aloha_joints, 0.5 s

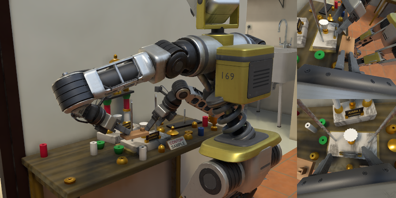R joints 18 11 -67 125 -8 -99 51, 329 25 103, 58 17 -80, 29 -96 0, 87. L joints 20 80 -48 116 128 -56 -92, 289 200 134, -11 -81 -57, -99 13 0, 12. Torso joints 366. Base. Camera -617 893 532, 72 -65 -24, -67 -74 -1
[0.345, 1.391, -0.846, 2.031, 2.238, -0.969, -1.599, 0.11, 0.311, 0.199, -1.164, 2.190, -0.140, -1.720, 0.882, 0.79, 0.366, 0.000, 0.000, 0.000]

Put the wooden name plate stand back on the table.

[0.344, 1.390, -0.846, 2.029, 2.238, -0.969, -1.601, 0.00, 0.431, 0.239, -1.096, 2.265, 0.213, -1.715, 0.617, 0.79, 0.367, 0.000, 0.000, 0.000]
